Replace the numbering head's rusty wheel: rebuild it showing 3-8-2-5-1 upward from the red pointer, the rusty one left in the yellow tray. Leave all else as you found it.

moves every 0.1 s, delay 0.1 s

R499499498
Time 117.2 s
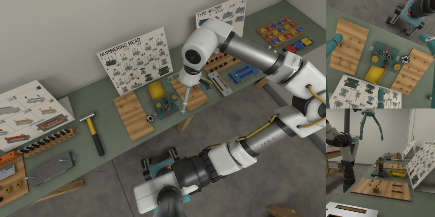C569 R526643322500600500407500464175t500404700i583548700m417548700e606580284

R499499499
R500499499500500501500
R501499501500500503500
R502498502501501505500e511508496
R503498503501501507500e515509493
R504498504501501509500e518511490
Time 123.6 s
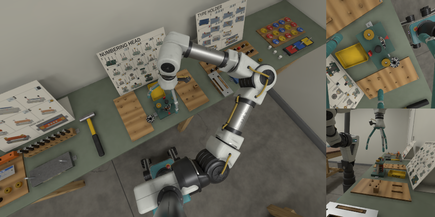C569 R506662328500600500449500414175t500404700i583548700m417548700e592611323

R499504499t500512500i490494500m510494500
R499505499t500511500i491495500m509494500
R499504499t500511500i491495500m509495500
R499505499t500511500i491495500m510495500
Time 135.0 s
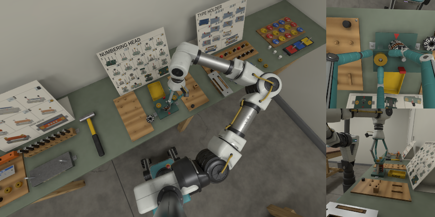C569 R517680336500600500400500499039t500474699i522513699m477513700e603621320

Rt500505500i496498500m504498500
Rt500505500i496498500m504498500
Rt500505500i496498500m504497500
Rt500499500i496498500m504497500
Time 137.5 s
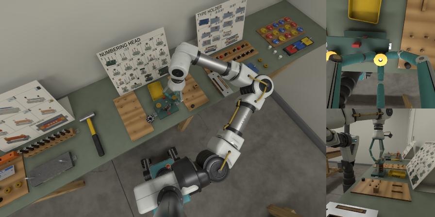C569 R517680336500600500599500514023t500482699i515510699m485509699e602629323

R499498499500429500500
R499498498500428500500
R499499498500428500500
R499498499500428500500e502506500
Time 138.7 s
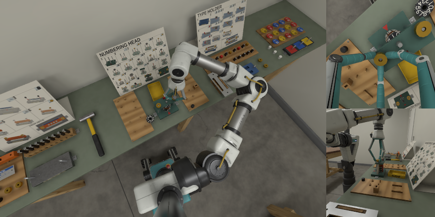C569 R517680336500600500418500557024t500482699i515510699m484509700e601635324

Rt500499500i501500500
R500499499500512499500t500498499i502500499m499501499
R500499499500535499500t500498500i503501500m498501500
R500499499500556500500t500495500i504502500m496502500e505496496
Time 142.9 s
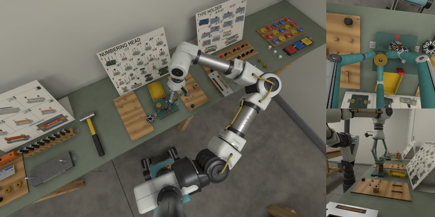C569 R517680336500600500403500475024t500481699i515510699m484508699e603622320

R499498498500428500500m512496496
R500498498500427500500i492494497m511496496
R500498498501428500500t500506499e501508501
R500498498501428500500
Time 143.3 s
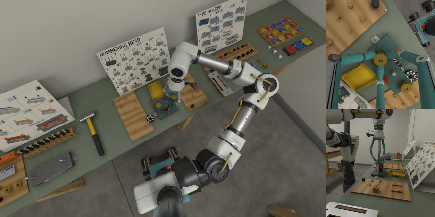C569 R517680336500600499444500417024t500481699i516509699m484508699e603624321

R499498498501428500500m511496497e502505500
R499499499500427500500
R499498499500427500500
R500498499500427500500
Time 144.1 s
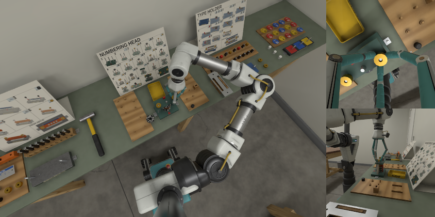C569 R517680336500600500592500460024t500481699i516509699m484509699e602629323

R499499499500427500500e503507500
R499499499501427500500
R499498499501427500500
R499498499500428500500
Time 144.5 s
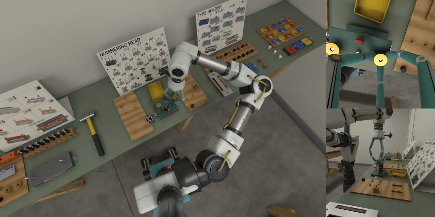C569 R517680336500600500595500531024t500481699i516509699m484509699e602630323

R499499499500428500500e502506500
R499498499500428500500t500507498i492492497m512496496
R499498498500427500500t500508498i491492497m513496496
R499498498500427500500t500508497i490492496m514496495
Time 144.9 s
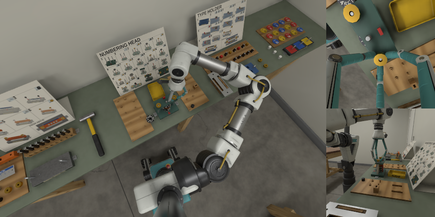C569 R517680336500600500532500595024t500481699i516509699m484509699e601632324

R499499499500427500500m513495496e500507501
R499498499500427500500t500507498i491493496m512496496
R499498498500428500500i490493496m512495496
R499498498500431500500t500504499i494495498m508497498e502506500
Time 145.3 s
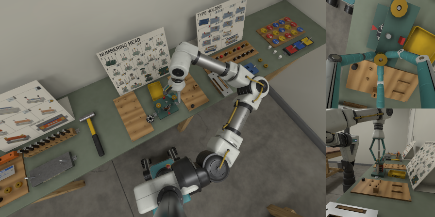C569 R517680336500600500451500587024t500481699i516509699m484509699e601634324

R499498498500450500500t500502499i498498499m503499499
R499498498500472500500t500499500i501500500m500501500
Rt500499500i501500500m499501500
R499499499500501500500t500498500i502501500m499501500
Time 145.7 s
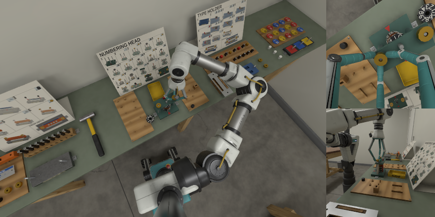C569 R517680336500600500414500552026t500480699i517510699m483509700e600635325

R499499499500523500500t500498500i502501500m499501500
R500499499500546500500t500497500i503502500m498502500
R500499498500563499500t500498500i503502500m497503500e506496496
R500499498500569499500t500498500
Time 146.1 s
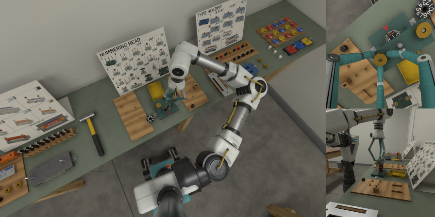C569 R517680336500600499425500567032t500478699i519511699m481511700e601635325

R499499498500571500500
R499499499500572500500t500499501
R499499499500573500500e505495496
R499498499500573500500i501500500
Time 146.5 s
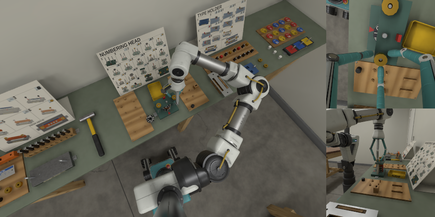C569 R517680336500600500496500600037t500475699i521512699m479513700e601633324

R499498498500572500500
R499499498500572500500
R500499498500572500500t500499500e504494496
R500499499500572499500
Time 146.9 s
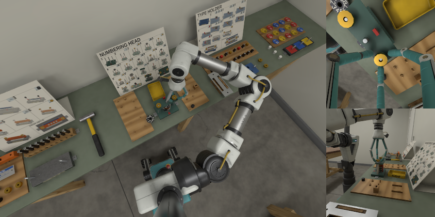C569 R517680336499600500571501570037t500475700i522512699m479513700e602631323

R500498498501572499500
R499498499501572500500
R499499499501573500500e504495497
R499499499500573500500
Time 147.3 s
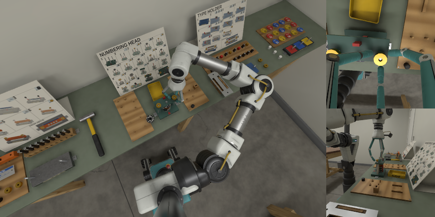C569 R517680336500600500599500485038t500474700i522512699m479513700e602629322

R499499498500572500500
R499499498500572500500e502494496
R499499499500572500500
R499498499500572500500
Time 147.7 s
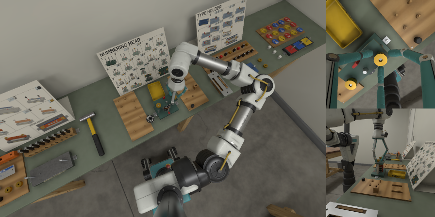C569 R517680336500600500556500417038t500474700i522512699m479513700e602627322

R499498498500572500500
R499499498500572500500e503494496
R499499499500573500500
R500499499500573500500
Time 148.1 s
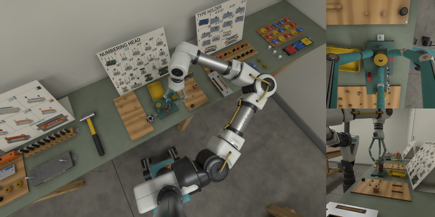C569 R517680336500600500487500401038t500474700i522512699m479513700e602625322

R500499499500573500500
R500499499500572500500e503495496
R499498498500572500500
R499498498500568500500t500503500i498499500m503498500
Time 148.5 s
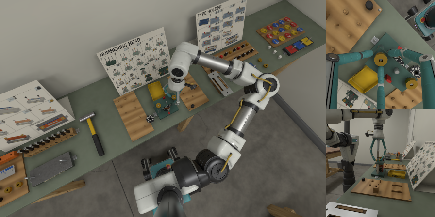C569 R517680336500600500418500443038t500474700i522512699m479513700e603623320

R499499498500550500500t500506500i496498500m505497500
R499499499500528500500i496498500m505497500
R499499499500511500500t500506500i496498500m505497500
Rt500506500i496498500m505497500
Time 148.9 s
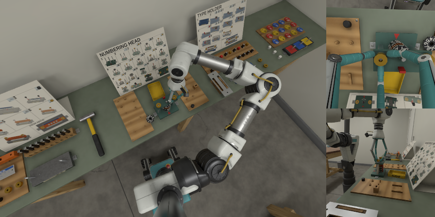C569 R517680336500600500400500501029t500479700i519510699m483510700e603621320

Rt500501499i496498500m501499499
Rt500504498i497499499m505497498
Rt500509497i492496497m510493496
Rt500512497i488494496m514491495
R499498499500488500500t500509498i491495497m511493496e502499498
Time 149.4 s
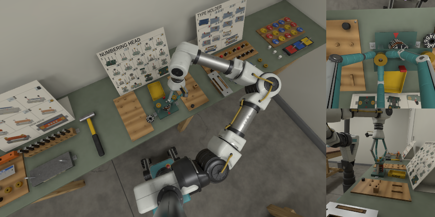C569 R517680336500600500400500504024t500482699i516509699m484509700e603621320

R499498499500466500500
R499498499500445500500
R499499498500433500500
R499498498500429500500e501508502
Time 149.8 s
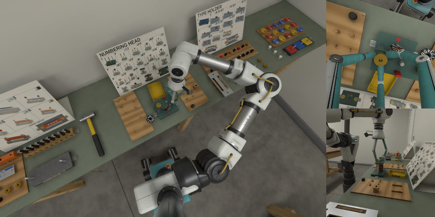C569 R517680336500600499406500465024t500481700i516509699m484509700e603621320

R499498498500428500500
R499498498500428500500
R499499498500427500500e502507501
R499499498501427500500
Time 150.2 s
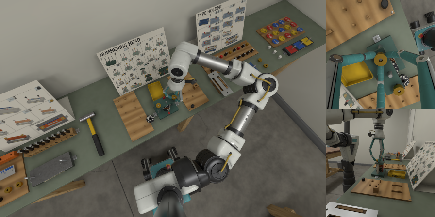C569 R517680336500600499461500408024t500481700i516509699m484509700e602624321

R499498498501427500500t500510497i490494497m513493496
R499498498500428500500
R499498499500428500500t500512497i488493496m514492495e502508501
R499499498500428500500
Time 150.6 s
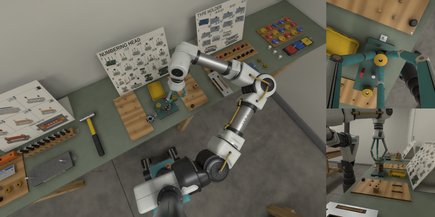C569 R517680336500600500542500409024t500482700i516509699m484509700e602626322

R500498498500427500500m514491495
R500499498500427500500
R500498498500427500500t500512496i487493495m515491494e503507500
R500498498500428500500
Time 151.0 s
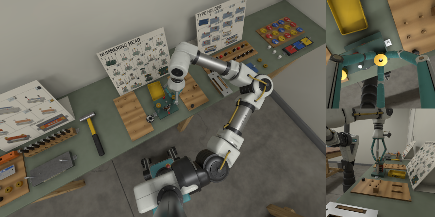C569 R517680336500600500598500480024t500482700i516509699m485509700e602629323

R500498498500428500500
R500498499500428500500e502506500
R500498499500427500500
R500498499500427500500
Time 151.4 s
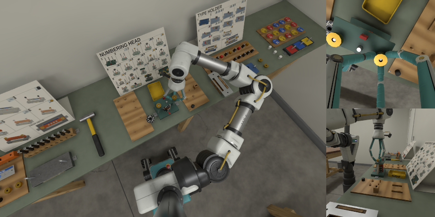C569 R517680336500600500581500558023t500482700i516509699m485509700e602630323

R500499499500427500500
R499498499500428500500e501507501
R500498499500428500500
R500498499500428500500
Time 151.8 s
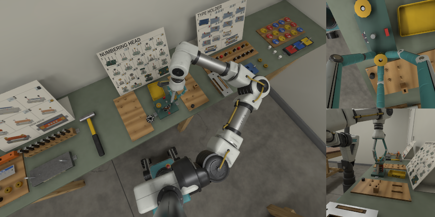C569 R517680336500600500522500598023t500482700i516509699m485509700e601632324

R500498499500427500500e502506500
R499498499500427500500
R499498499500427500500
R499499499500440500500t500506499i493496498m507495498
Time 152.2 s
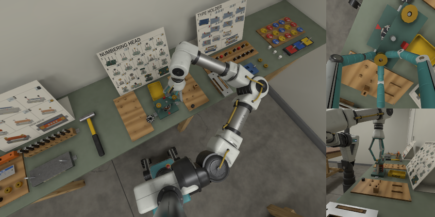C569 R518680336500600500443500582023t500482699i516509699m485509700e601634325

R499498499500461500500t500499500i500499500m501500500
Ri501500500m499501500
Rt500499500i501501500m499501500
R499499498500512500500t500499500i502501500m499501500e505498497
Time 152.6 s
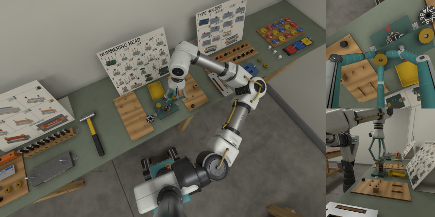C569 R517680336500600499413500549028t500480700i518510700m483510700e600636325

R499499498500535500500t500498500i502501500m498501500
R499499498500555500500t500495500i504502500m495503500
R500499499500567500500i503502500
R500499499500571500500e504495496
